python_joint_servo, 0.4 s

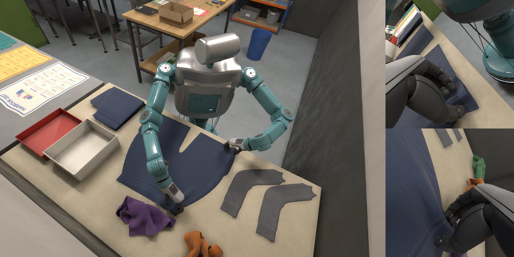R joints 89 15 -50 41 66 -57 -50, 785 -172 817, 31 -15 -94, 53 84 5, 35, tips 13 21 124, 21 72 126, 4 70 125. L joints 83 40 -64 95 109 -89 -70, 486 147 816, 0 -1 -100, 53 85 -1, 30, tips 15 -24 124, 21 -68 125, 4 -69 125. Torso joints 152. Base. Camera 1010 -151 1684, -61 7 -79, 2 100 7
right.servo_j([1.547, 0.268, -0.865, 0.724, 1.154, -0.994, -0.880])
right.gripper.move(0.035)
right.move_thumb(0.013, 0.021, 0.124)
right.move_index(0.021, 0.072, 0.126)
right.move_middle(0.004, 0.070, 0.125)
left.servo_j([1.451, 0.704, -1.116, 1.650, 1.894, -1.555, -1.221])
left.gripper.move(0.030)
left.move_thumb(0.015, -0.024, 0.124)
left.move_index(0.021, -0.068, 0.125)
left.move_middle(0.004, -0.069, 0.125)
torso.move(0.152)
base.move(0.000, 0.000, 0.000)

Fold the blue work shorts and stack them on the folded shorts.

right.servo_j([1.532, 0.285, -0.863, 0.742, 1.155, -0.998, -0.881])
right.gripper.move(0.000)
right.move_thumb(0.020, 0.065, 0.108)
right.move_index(0.020, 0.043, 0.116)
right.move_middle(0.004, 0.056, 0.120)
left.servo_j([1.448, 0.698, -1.121, 1.661, 1.886, -1.548, -1.206])
left.gripper.move(0.000)
left.move_thumb(0.019, -0.065, 0.107)
left.move_index(0.020, -0.043, 0.115)
left.move_middle(0.004, -0.055, 0.121)
